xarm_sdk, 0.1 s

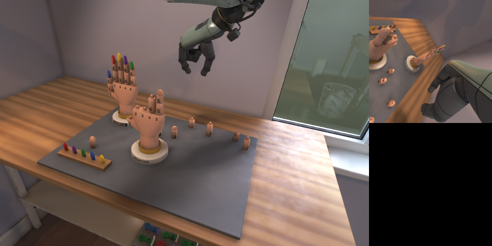R 715 -158 987, 34 4 -94, -11 99 0, 17, tips 19 31 148, 20 82 150, 8 53 89, -13 49 80. Base. Camera 63 -391 1206, 79 32 -52, 40 -91 6
arm.set_servo_cartesian([715.1, -157.8, 987.2, -180.0, 19.9, -173.6])
arm.set_gripper_position(126)
arm.move_thumb(19.4, 30.9, 148.5)
arm.move_index(20.2, 81.6, 150.5)
arm.move_middle(8.3, 52.6, 88.9)
arm.move_ring(-13.5, 48.5, 79.5)
base.move(0.0, 0.0, 0.0)

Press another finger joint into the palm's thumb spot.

arm.set_servo_cartesian([716.2, -157.9, 961.0, -180.0, 19.9, -173.6])
arm.set_gripper_position(123)
arm.move_thumb(19.2, 31.0, 148.5)
arm.move_index(20.1, 81.4, 150.4)
arm.move_middle(8.2, 52.3, 88.5)
arm.move_ring(-13.5, 48.5, 79.6)
base.move(0.1, 0.0, 0.0)
